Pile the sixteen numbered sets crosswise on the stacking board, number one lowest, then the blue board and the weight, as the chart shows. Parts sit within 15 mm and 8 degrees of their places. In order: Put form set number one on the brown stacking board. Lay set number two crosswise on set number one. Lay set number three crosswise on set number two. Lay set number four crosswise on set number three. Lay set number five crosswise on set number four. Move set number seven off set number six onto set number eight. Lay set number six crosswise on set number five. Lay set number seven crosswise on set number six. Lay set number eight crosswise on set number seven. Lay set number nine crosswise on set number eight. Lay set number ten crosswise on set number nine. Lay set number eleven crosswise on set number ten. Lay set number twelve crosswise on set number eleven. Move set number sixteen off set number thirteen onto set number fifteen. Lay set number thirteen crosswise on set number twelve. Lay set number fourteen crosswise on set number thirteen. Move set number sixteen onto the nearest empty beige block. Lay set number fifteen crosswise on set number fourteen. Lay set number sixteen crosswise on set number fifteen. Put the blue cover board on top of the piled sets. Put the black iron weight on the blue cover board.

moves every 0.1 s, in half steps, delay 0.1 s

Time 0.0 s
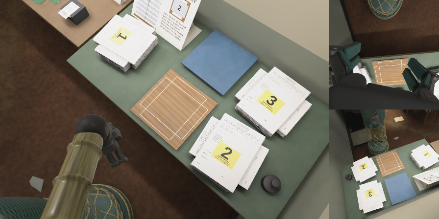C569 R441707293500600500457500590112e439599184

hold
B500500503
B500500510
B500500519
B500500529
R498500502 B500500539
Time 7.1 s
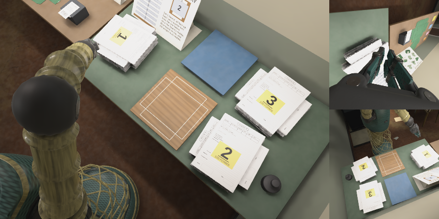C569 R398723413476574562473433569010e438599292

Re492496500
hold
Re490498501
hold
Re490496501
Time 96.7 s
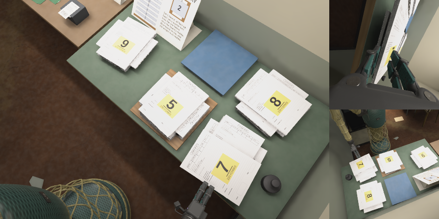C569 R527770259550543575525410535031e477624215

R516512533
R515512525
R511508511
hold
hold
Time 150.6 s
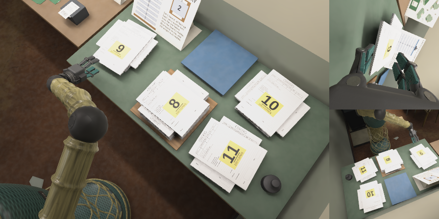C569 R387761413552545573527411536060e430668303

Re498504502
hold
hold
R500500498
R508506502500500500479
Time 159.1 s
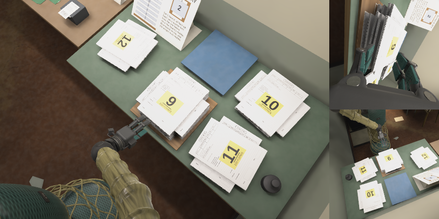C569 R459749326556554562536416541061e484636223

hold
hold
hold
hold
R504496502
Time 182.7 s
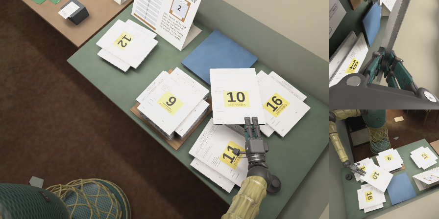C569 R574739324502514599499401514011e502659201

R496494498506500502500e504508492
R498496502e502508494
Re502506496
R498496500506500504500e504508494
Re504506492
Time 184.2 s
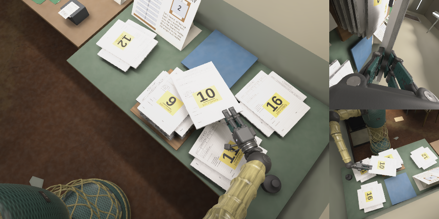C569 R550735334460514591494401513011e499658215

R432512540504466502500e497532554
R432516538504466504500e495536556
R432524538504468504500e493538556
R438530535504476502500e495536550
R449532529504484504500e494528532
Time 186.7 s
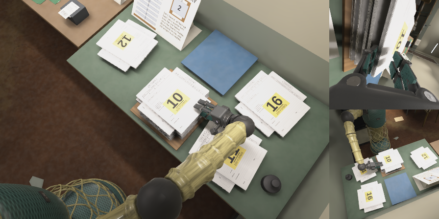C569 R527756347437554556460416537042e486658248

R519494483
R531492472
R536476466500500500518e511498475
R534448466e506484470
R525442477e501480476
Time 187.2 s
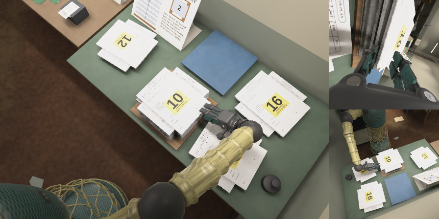C569 R533753341438554556460416537042e488659244

R509466489
hold
hold
R500500500
hold
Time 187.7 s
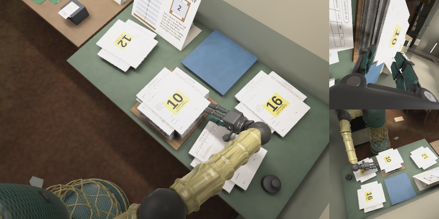C569 R537746337438554556460416537059e489656241

hold
R498500502
hold
hold
hold
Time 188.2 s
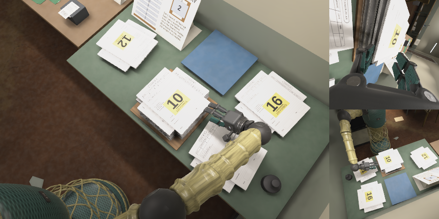C569 R537746337438554556460416537060e489656241

hold
R502502500
R502504498
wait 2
R500498498500502498500
R511494477500514498500
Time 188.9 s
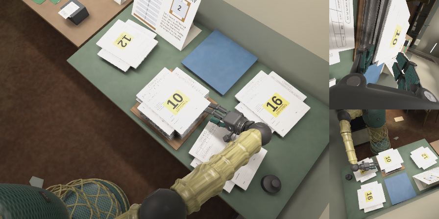C569 R537746337438554556460416537060e489656241

R520490457498528496492
R521488449498536496500
R517494451496536496481e489442443
R514504457494536496500e487446447
R510506459494536496490
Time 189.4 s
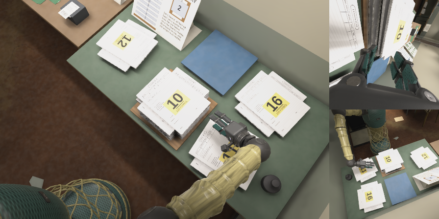C569 R542745327455557568468418547041e487644230

R508508460494536498500
R508508460496536498490
R508510464494536498500e484464459
R506512464494538498490e484468461
R504514468494536498500e484470467
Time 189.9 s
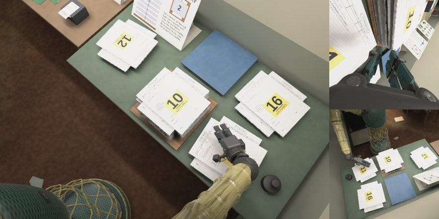C569 R544747317478561577483420558022e482633218

R502516468494536498494
R504518468494536498500
R506522468494536500495
R506524468494536500500e507498452
R506524470494536500500
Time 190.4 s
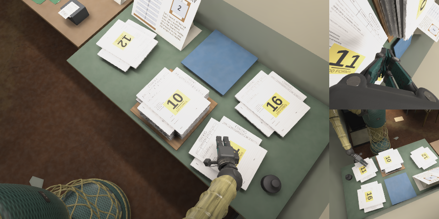C569 R546753307508565576507424565000e480627208

R505520476496528502500
R503518484498520502500
R501516488498516500500
R499516486496516500500e496496506
R505520482496520502500e457458598
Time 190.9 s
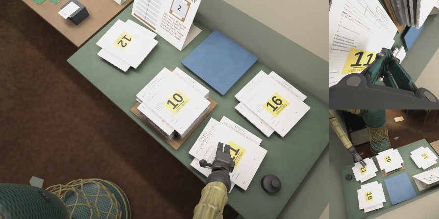C569 R547758301526568569523426563000e486633191

R509528485496526500500e447458629
R509538483496528500500e462482614
R511540483498524500500e479502591
R515542487498516500500e492516573
R515548489
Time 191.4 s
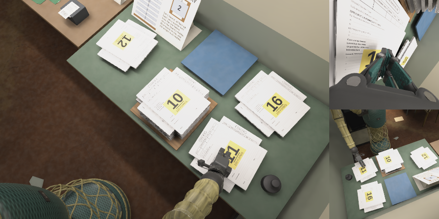C569 R549767296539570560538429559000e477626217

R504536496
R490512495
R479508479
R470508458
R461508440e482478497
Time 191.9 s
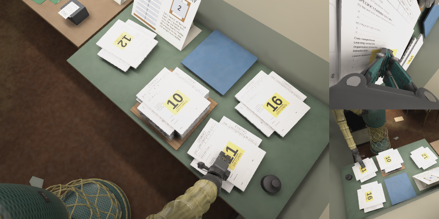C569 R550773293541570559540429558000e478629223

R452508431
R457508440
R474508463
R487502483
R491486488
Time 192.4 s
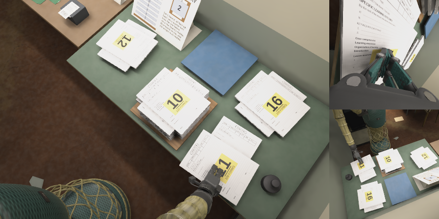C569 R540773278541570559540428557000e474623220

R483468483500500498520
R464454468508500494500e467462484
R447456455514500491540e465462480
R441460449515500489530e470468472
R443466447515500489523e480474463
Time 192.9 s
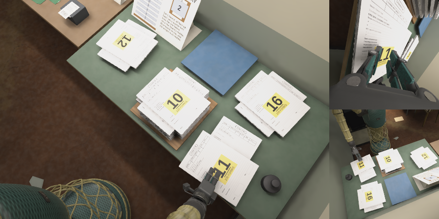C569 R533765271543565562537424554037e467616215

R447472449515500489500e488480461
R456480458512500491500e494490466
R477490479e499496480
R494498496502498500500e502500492
hold
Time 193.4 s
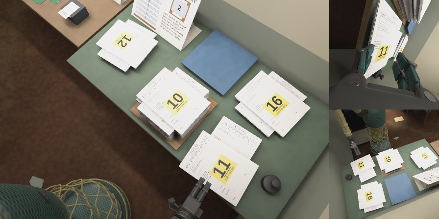C569 R521759259549554568531416545060e464611207

R500500500
hold
R500512496504502498478
R503548488514502491500
R509574485517502487471
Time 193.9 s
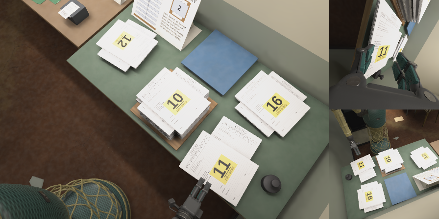C569 R521759259548554569530416544060e465612206

R518572497514502491500e584586503
R521552517510500493500e559566513
R520530533e533544520
R520520535e515526523
R518514531
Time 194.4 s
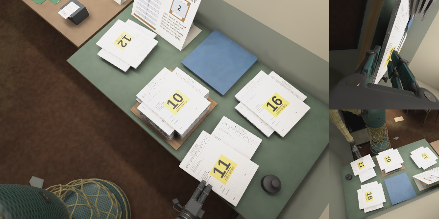C569 R526775261553542574524409534031e484631208

R515510519
R507504510
hold
hold
R500500500500500500469
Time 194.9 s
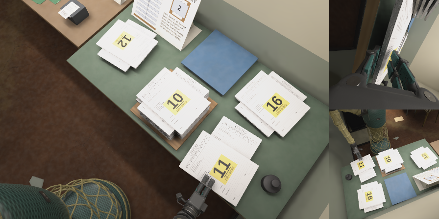C569 R529778266553542574524409534031e485634211

hold
hold
R498498500
R498494500500500500500
R498484498504500498500
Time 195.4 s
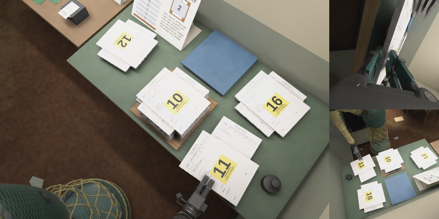C569 R529778266553540575524409533021e486635211

R496472498508500494500
R496462496511500489500
R496456494515500489500e500494472
R494454492517500487500
R494456492517500487500
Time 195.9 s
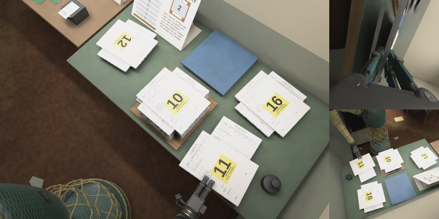C569 R529771265556529578517404524013e487634204

R494456494513500489500
R494460496510500491500
R494476498
R498490500504500498500
hold
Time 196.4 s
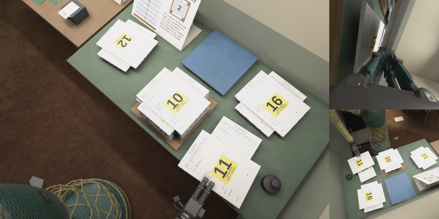C569 R527760263558516580509401513011e486632198

R500498500506500496500
hold
hold
R492456498502490498500
R486416495504480498500e445428475
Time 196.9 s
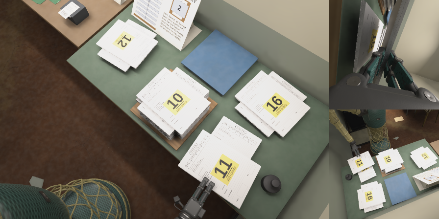C569 R527760263558514580508401511011e487633197

R482392499504476496500e430416472
R479394513504472496500e432424468
R482404531504468496500e440442473
R484420543504466496500e455460486
R481440557504466498500e476478501
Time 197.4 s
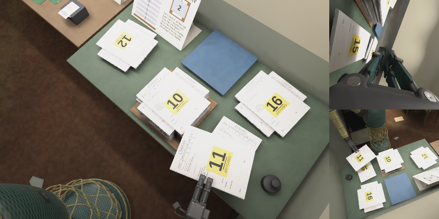C569 R523736266535514593505401514011e469614191

R482458567504466498500e495494512
R484474573504466498500e511508523
R486486575504464498500e520518533
R484496579504464498500e528528543
R485502583504466500500e531534550
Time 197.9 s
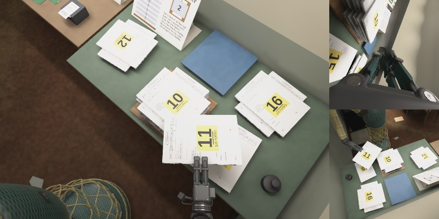C569 R519726284501515599500401515011e467612197

R485508583504466500500e533538556
R484514581504466500500e535544560
R486518583504466500500e534550566
R487520585504466500500e532554570
R487522587504464500500e530560576
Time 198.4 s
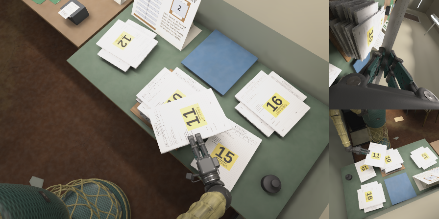C569 R515730306466515593494401514011e475623215

R485524589504466500500e526566579
R485530591504468500500e522572581
R483532593504468502500e519576583
R485530587502472502500e516576577
R486526579502478502500e510568566
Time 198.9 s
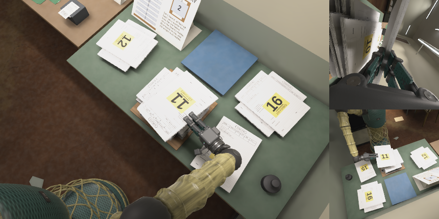C569 R511738331436515575490401510011e481642239

R487520563504486502500e505554550
R489518547504494502500e504540534
R493522526e507530518
R496526508e510524505
R500526498
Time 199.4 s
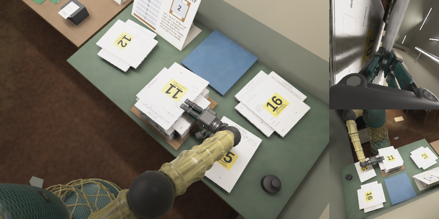C569 R508745346426515566488401509011e482655252

R502520496498500502512
R500510498494500496500
R496500500491500490500
R496496500489500487500
R498494500487500485509
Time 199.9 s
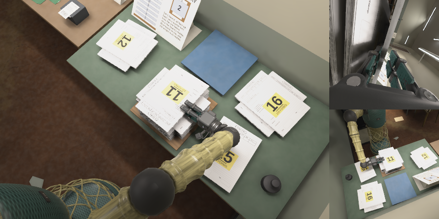C569 R509751346427519566486402512023e481656254

R498496502487500485500
R496498502487500485500
R496498502487500485500
R496498502485500485508
R492500504481500479500e457468522
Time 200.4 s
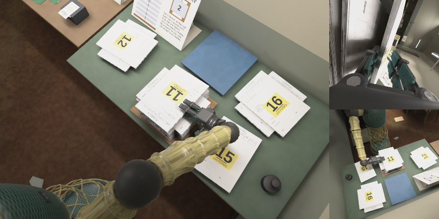C569 R508750346431536562473407524033e473649259

R492500506481500477500e451466527
R500498500487500485500
R508498492
R513500487
R515498487
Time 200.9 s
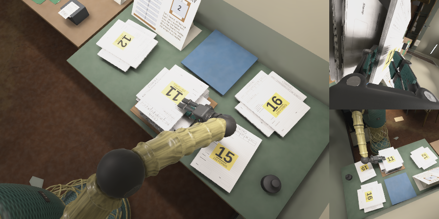C569 R508750346438555556460416537041e465643264

R511496487
R511496487
R525494479
R536488468500500500519
R536470466
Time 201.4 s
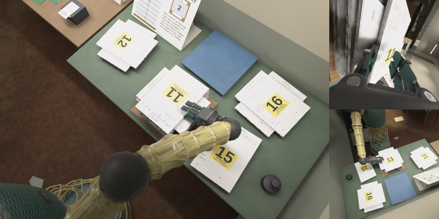C569 R513750342438554556460416536041e467644262

R530456470e508482471
R517466483
hold
hold
R500500500
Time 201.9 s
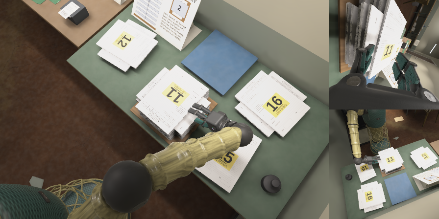C569 R520743336438554556460416537060e469641257

R500498498
hold
R498500502
hold
hold
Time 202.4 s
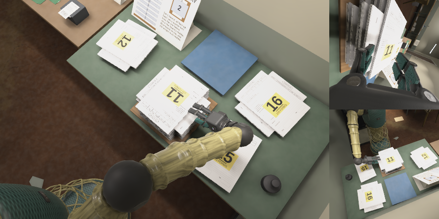C569 R520743336438554556460416537060e469641257

R475484527504500502500
R451472557506500504497
R434472576506500508500e473490519
R428480580509500510488e479498519
R428490578511500511500e483504523
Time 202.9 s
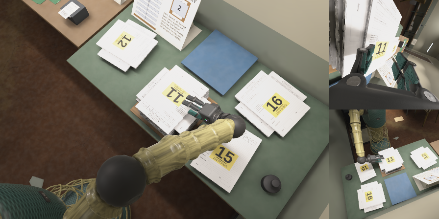C569 R511739347436550558462414533057e465639260

R428496578511502513490e487508523
R424502582513510513500e487506519
R420506584515520513491
R424508580515528511500
R428512578513534509492
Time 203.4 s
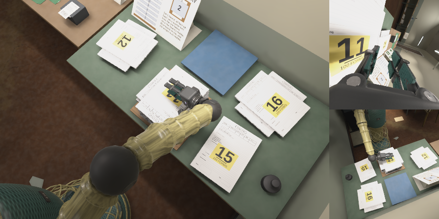C569 R491738369435536567475407526030e460640266

R432516578510536507500
R434518576508538506493
R436518572504540504500
R436520570500540502495
R440520567496540498500
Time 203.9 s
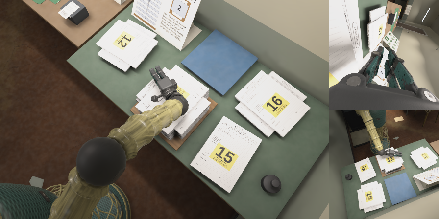C569 R474742389456526586488403523015e452638271

R441522565494538496491
R443524561490538499500
R449524555488536499500e420496544
R468514534492524498500e477500515
Re537506484
